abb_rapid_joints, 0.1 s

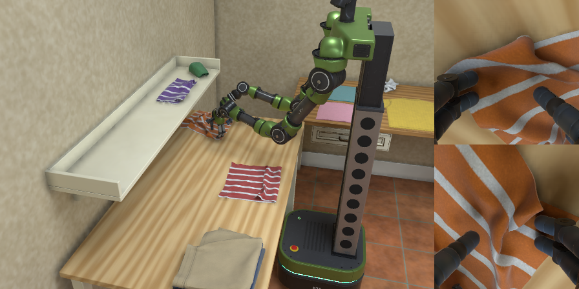R joints 9 15 89 35 -59 138, 664 -231 27, 25 13 -96, -85 -45 -28, 55, tips 0 -37 146, 12 36 147, -12 36 147. L joints -25 25 75 18 -45 159, 665 -90 27, 22 -18 -96, 73 -62 28, 55, tips 0 36 145, 12 -36 146, -12 -36 146. Torso joints 588. Base. Camera 60 1904 1182, 25 -82 -51, -96 -27 -2
T_ROB_R: MoveAbsJ [8.5,14.6,89.2,35.2,-58.9,137.6], vmax, fine, tool0;
T_ROB_R: g_MoveTo 55.5;
T_ROB_R: Set_thumb [0.0,-36.6,145.7];
T_ROB_R: Set_index [11.5,36.1,146.6];
T_ROB_R: Set_middle [-11.5,35.9,146.7];
T_ROB_L: MoveAbsJ [-25.1,24.5,74.7,17.8,-45.1,158.9], vmax, fine, tool0;
T_ROB_L: g_MoveTo 55.2;
T_ROB_L: Set_thumb [0.0,36.3,145.5];
T_ROB_L: Set_index [11.5,-36.4,146.3];
T_ROB_L: Set_middle [-11.5,-35.6,146.4];
Set_torso [588.1];
Set_base [0.0,0.0,0.0];

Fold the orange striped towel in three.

T_ROB_R: MoveAbsJ [8.4,14.6,89.0,35.2,-58.6,137.5], vmax, fine, tool0;
T_ROB_R: g_MoveTo 57.0;
T_ROB_R: Set_thumb [0.0,-36.9,145.7];
T_ROB_R: Set_index [11.5,37.8,146.7];
T_ROB_R: Set_middle [-11.5,37.0,147.5];
T_ROB_L: MoveAbsJ [-24.9,24.0,74.1,18.3,-44.3,158.1], vmax, fine, tool0;
T_ROB_L: g_MoveTo 65.8;
T_ROB_L: Set_thumb [0.0,36.6,145.5];
T_ROB_L: Set_index [11.5,-45.4,147.2];
T_ROB_L: Set_middle [-11.5,-47.1,147.9];
